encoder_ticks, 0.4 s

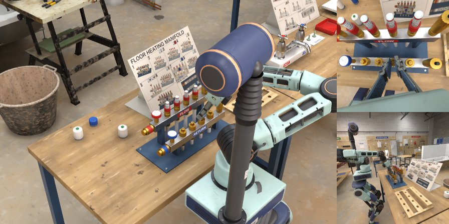R joints 119 72 101 138 -72 58 5, 351 -192 134, 42 12 -90, 27 -96 0, 13. Torso joints 322. Base. Camera -567 875 1253, 57 -54 -62, -69 -72 0
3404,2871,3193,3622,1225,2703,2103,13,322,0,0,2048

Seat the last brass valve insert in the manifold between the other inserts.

3404,2871,3191,3623,1223,2701,2104,28,322,0,0,2048
